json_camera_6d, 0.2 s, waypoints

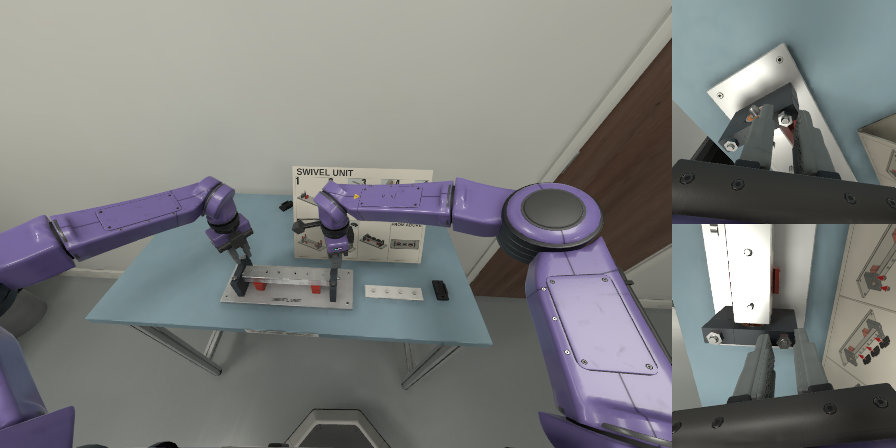R -2 100 630, 0 70 71, -18 -70 69, 23. L -270 89 641, 0 71 71, 69 -51 51, 23. Base. Camera 1482, 0 -71 -71
{"right": {"position": [-0.002, 0.100, 0.630], "rotation": [-0.983, 0.130, -0.126, -0.181, -0.698, 0.692], "gripper": 0.023}, "left": {"position": [-0.270, 0.089, 0.641], "rotation": [-0.721, -0.490, 0.490, 0.693, -0.509, 0.510], "gripper": 0.023}, "base": [0.000, 0.000, 0.000]}

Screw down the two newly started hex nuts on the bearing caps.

{"right": {"position": [-0.003, 0.100, 0.631], "rotation": [-0.663, 0.532, -0.526, -0.748, -0.472, 0.466], "gripper": 0.023}, "left": {"position": [-0.269, 0.089, 0.641], "rotation": [-0.994, -0.077, 0.080, 0.111, -0.703, 0.703], "gripper": 0.023}, "base": [0.000, 0.000, 0.000]}
